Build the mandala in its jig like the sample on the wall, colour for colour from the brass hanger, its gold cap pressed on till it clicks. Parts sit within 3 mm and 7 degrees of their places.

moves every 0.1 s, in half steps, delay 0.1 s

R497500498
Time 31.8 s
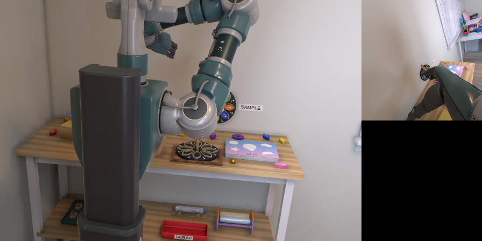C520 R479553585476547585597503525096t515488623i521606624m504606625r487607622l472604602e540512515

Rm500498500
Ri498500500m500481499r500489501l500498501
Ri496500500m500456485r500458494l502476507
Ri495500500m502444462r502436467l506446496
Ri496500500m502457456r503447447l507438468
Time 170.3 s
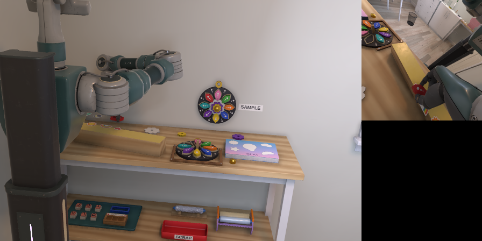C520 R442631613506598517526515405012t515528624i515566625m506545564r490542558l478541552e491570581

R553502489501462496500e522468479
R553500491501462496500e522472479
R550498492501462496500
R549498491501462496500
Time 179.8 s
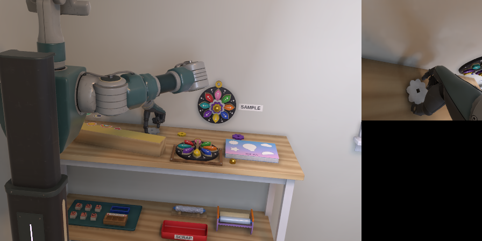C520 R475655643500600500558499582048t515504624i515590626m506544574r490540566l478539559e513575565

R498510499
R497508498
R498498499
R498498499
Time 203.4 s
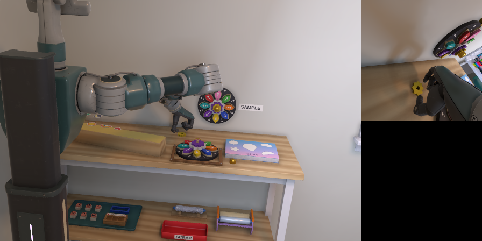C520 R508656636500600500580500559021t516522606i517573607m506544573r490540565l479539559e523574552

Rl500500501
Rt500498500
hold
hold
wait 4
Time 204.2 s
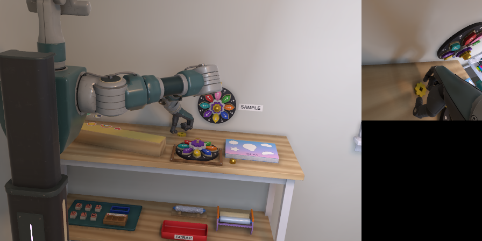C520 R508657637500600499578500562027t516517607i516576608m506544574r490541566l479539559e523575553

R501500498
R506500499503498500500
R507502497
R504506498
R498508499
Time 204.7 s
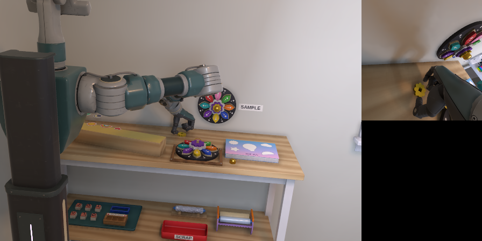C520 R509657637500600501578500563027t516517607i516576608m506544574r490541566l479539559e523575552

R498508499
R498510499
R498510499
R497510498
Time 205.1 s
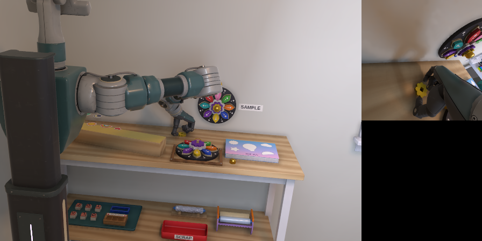C520 R509660637500600501578499563027t516517607i516576608m506544574r490541566l479539559e523576552

R498508496
R498498499
R498498499
Ri499501500
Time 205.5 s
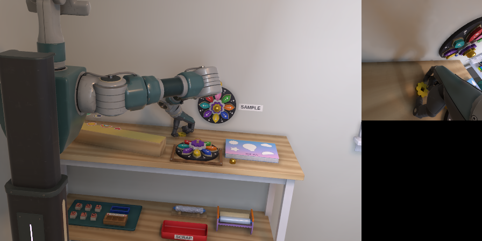C520 R509660637500600501578499563027t516517606i517576607m506544574r490541566l479539559e523577553

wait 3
R498498496
R498496496t500503500i500498501
Rt501505500i501495500
hold
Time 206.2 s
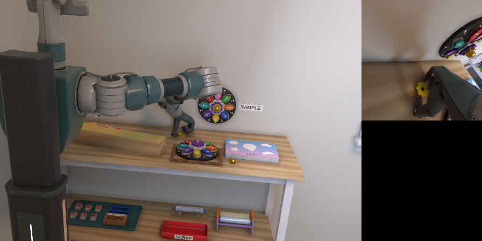C520 R509660637500600501578499563027t516518606i516577608m506544574r490541566l479539559e523577553

Ri501495500
Rt500502500i500495500
Ri500495500
Rt499497500i500499500
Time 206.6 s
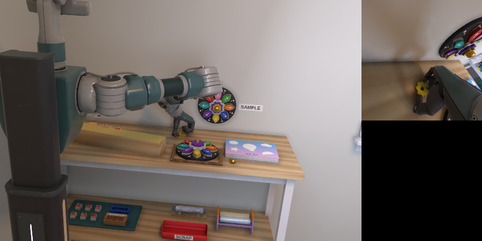C520 R509660637500600501578499563020t517522607i517571608m506544574r490541566l479539559e523576553

Rt500500499i501498499m500500499r500500498l500500499
Rt500503499i500497498m500500497r500500497l501500497
Rt500503499
Rt500505499i500495499m500500497r500500497
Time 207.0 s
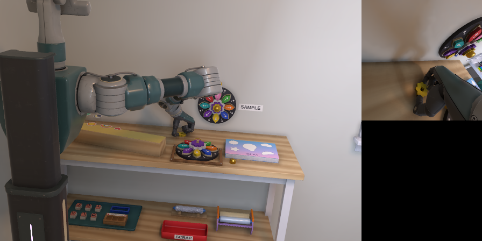C520 R509660637500600501578499563020t516521606i517569607m506544573r490541565l479539558e523576553

Rt500504499m500500497r500500497l500500497
Rm500500497
R498498499i501494498m500500497r500500497
R498488499m500500497r500500497l500501498
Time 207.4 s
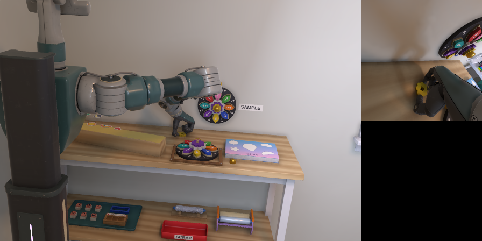C520 R509660637500600501578499563019t517522607i517569608m506544569r490540562l479539555e523576553

R498474496500502500500
R502456484500512500500m500500497r499501497l500501498
R509444467500524500500
R517440446500532500500
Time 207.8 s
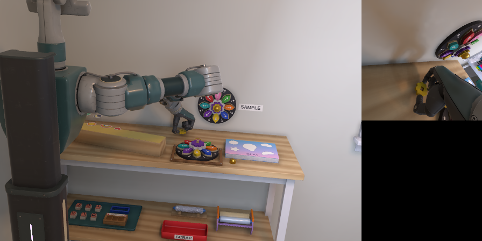C520 R510655636500600501580500560019t517522607i517569608m506544566r490540558l479540553e524575551

R524444426500536500500m500501498r500501499l500501499
R528456414500536500500
R531470406500538500500
R531484402498538499500r500501499l500501499
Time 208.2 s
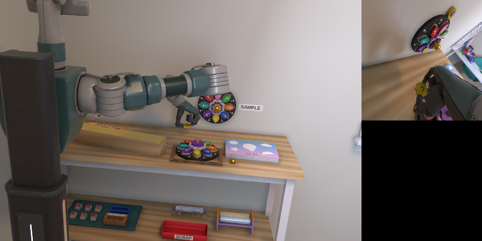C520 R515644621500600501593500538019t517523607i517569608m506545563r490542557l478541551e529572540

R530496403497538500500
R526506413497538500500
R522512425498538499500e512504457
R517514446498530499500
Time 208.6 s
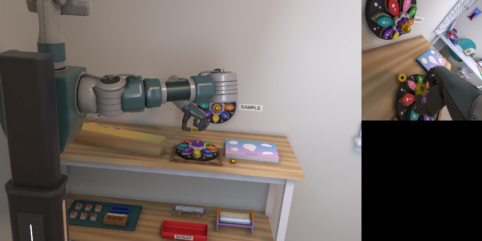C520 R521642602500600501599500510019t517523607i517569608m506545563r490542556l478542551e534574527

R509510467500522500500
R503506482500514500500
hold
hold
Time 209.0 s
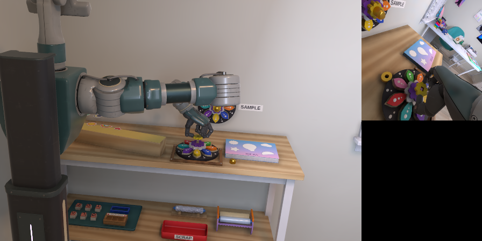C520 R524645593500600501600500493019t517523607i517569608m506545563r490542556l478542551e535575523

hold
hold
R498502499
R498506499502498501500
R500508497
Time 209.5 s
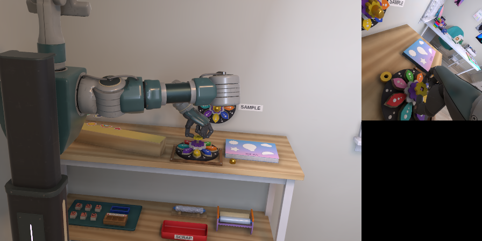C520 R524645593500600501600500492019t517523607i517569608m506545563r490542556l478542551e535575524

R498508496
R497506498
R498504499
R498506499
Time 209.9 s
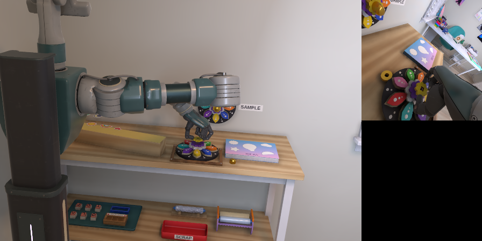C520 R524647593500600502600501493019t517523607i517569608m506545563r490542556l478542551e535575523

R498508499
R498508499
R498508499
R498506496
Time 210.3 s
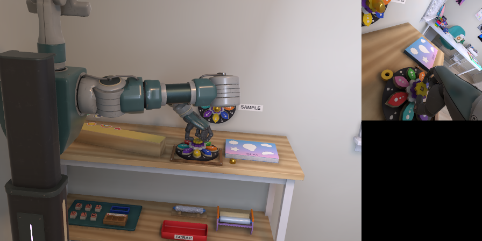C520 R524649593499600502600501493019t517523607i517569608m506545563r490542556l478542551e535575524

R497502493
R498500489
R498498489
R499498492t499502499i500497499
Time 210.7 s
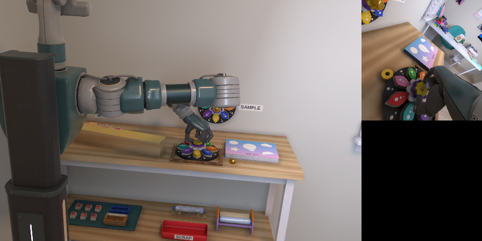C520 R524650592500600502600501493019t517522607i517569608m506545563r490542556l478542551e535576523

Rt499500500i500499500
Rt500499500i500501500
Rt500498500i500502500
Rt500497500i500503500
Rt500496500i500503500
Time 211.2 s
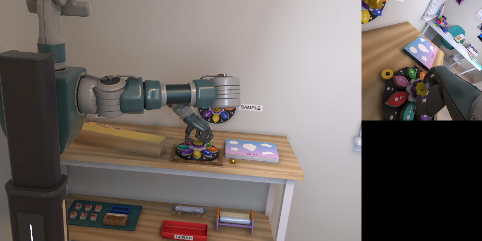C520 R525650592500600502600501493021t517522607i517570608m506545563r490542556l478542551e535576522

Rt500498500i500504500m500499504r500498502l500499501
Rm500498507r500498506l501498505
Rm500498508r500500505l500498504
Rm500500506r500499504l501498506
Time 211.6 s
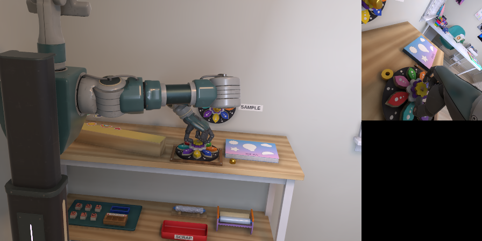C520 R525650592500600502600501493026t517518607i517575608m506544566r490541558l478541552e535576522

Rm500501505r500500502
Rr500500502l501499504
Rm500500502r500500502
Rr500500502
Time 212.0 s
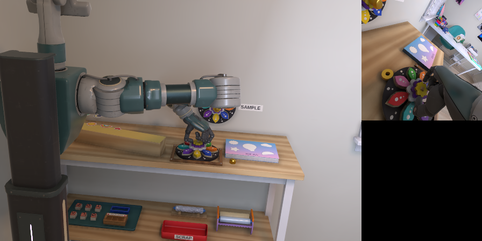C520 R525650592500600502600501493026t517519607i517575608m506544574r490541563l479539558e535576522

Rr500500502
R497490498r500500502
R498474499
R500466497501504498500t500501499i500498499
R501470496501514498500t500506499i501493498m500500498r500500499l500501499
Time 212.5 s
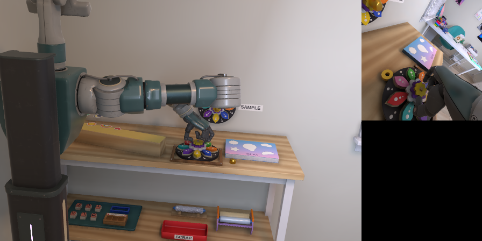C520 R524647592500600502600501493026t517519607i517575608m506543574r490541565l479539559e535576522

R504478495502524497500t500502499i500498499m500501500r500500501l500501500
R506484495504532495500t500507498i500494498m500500498r500500499l500501499
R510490490506536495500t500499500i499502501m500500501r500500501l500500501
R513496489506538495500
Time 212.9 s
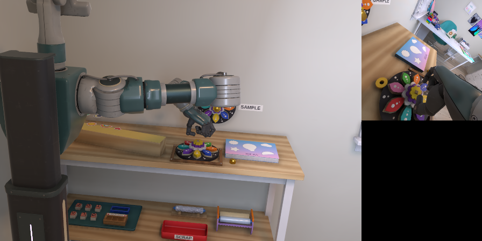C520 R526642591502600504597499477020t517522606i517571607m506544573r490540566l479540559e535575523

R514498488505538496500
R514500488505538496500
R514500488505538496500
R514498488507538497500
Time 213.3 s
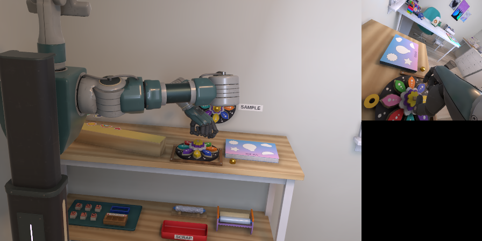C520 R529642589507600507587498450021t517521606i517572608m506544574r490540566l478539560e535575525

R514498488506538499500e500494500
R514498488506538499500
R514498491506538499500
R515500489507538500500
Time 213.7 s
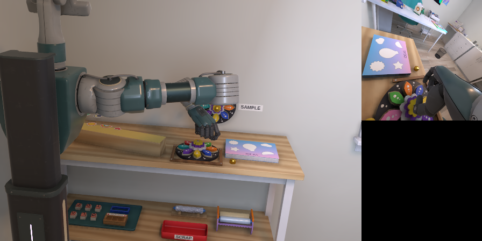C520 R533642587510599509569500428022t517521606i517572608m506544574r490540566l478539560e534574526

R514498488507536500500
R514498488507536500500
R514498488506538502500
R514498491506538502500
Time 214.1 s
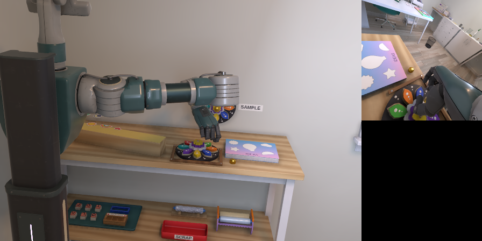C520 R536642585512599511547504412022t517521606i517572608m506544574r490540566l478539560e535575525

R514498491505538504500
R514500488505538504500
R514500488505536504500
R515498489505536504500
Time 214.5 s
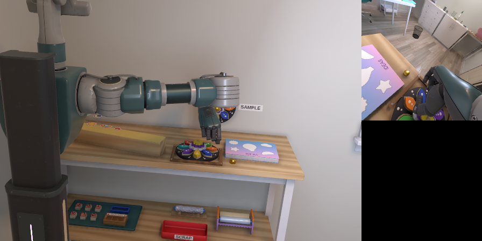C520 R540642583513598511519509402022t517521606i517572608m506544574r490540566l478539560e535576524

R515498489504538505500
R515498489504538505500
R514498491504538505500
R513498489504538505500
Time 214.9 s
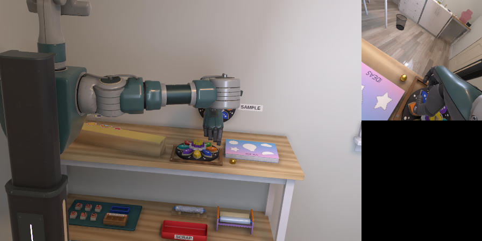C520 R544642581513599511491512401022t517521606i517572608m506544574r490540566l478539560e535576522

R514498488503536507500
R515498489503536507500
R515498489501538506500e498496499
R515498489501538506500
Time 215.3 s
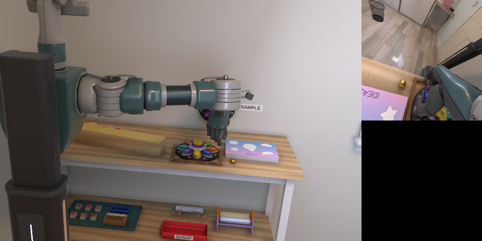C520 R547642579511599509463513408022t517521606i517572608m506544574r490540566l478539560e535577521

R514498491500538507500
R515498489500538507500
R515500489500538507500
R515506489498538506500
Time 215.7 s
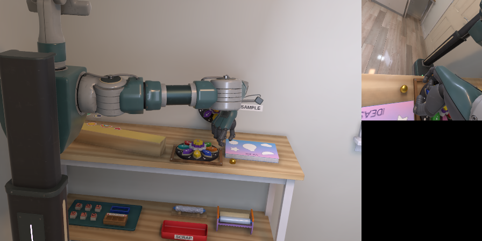C520 R551642577508600506438510422022t517521606i517572608m506544574r490540566l478539560e536577521

R515516489498538506500
R513528489498536506500
R513536489498536506500
R513540489496538505500
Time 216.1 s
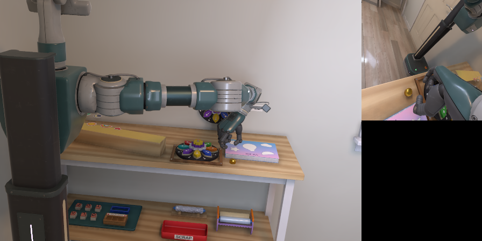C520 R554646575504600503418505443022t517521606i517572608m506544574r490540566l478539560e536578521

R510536493496534505500
R505528494498528503500
R501516496499518502500
R500506497
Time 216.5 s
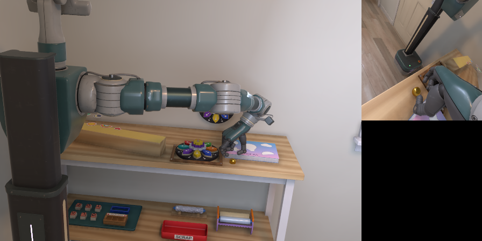C520 R557654573500600500406500465022t517521606i517572608m506544574r490540566l478539560e535581522

hold
hold
hold
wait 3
R495496496
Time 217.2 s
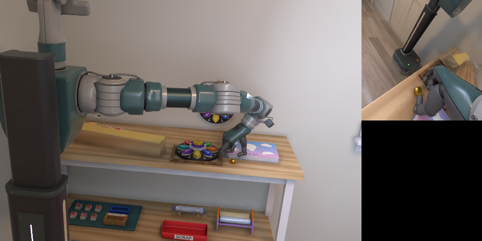C520 R557655573500600500405500468022t517521606i517572608m506544574r490540566l478539560e535581523

hold
hold
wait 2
R498502499
R498508499502500501500
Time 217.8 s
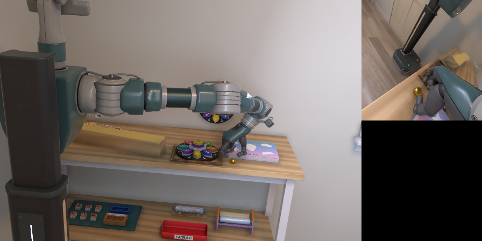C520 R557655573500600500405500468022t517521606i517572608m506544574r490540566l478539560e535581522

R498510499
R497510498
R497508498
R497508498
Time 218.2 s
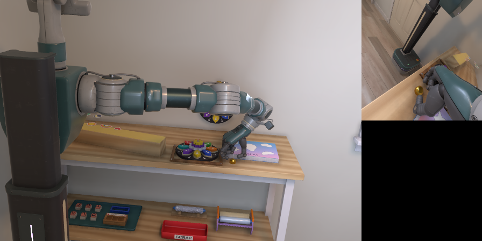C520 R557657573499600500405500468022t517521606i517572608m506544574r490540566l478539560e535582523

R498510499
R498510499
R497510498
R497508498
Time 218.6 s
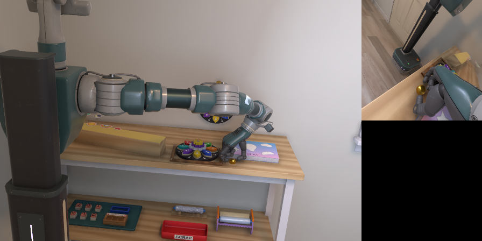C520 R557659573499600500405500468022t517521606i517572608m506544574r490540566l478539560e535583524

R497508498
R497498498
hold
hold
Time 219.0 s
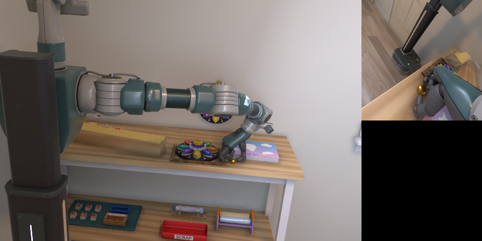C520 R557660573499600500405499468021t517521606i517572607m506544574r490540566l478539560e535583525

hold
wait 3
R497496498t500502500i500497500
Rt500505500i500495500
hold
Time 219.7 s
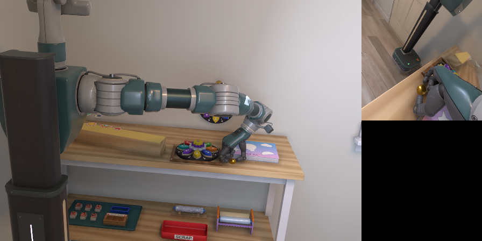C520 R557660573499600500405500468022t517521606i517572608m506544574r490540566l478539560e535583524

Ri500495500
Ri500495500
Rt501501500i501495500
Rt501502500i501495500
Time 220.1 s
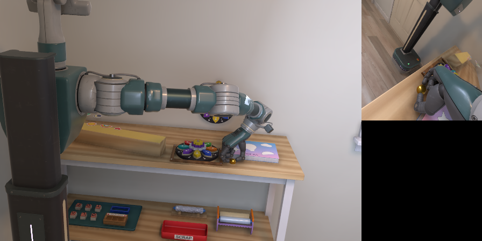C520 R557660573500600500405500468013t517526606i517566608m506544574r490540566l478539560e535583524

Rt500503500i500497500
Rt500501500i500499499
Rt500503499i501497498m500500498r500500497l500500498
Ri501496497m500500497l501500497
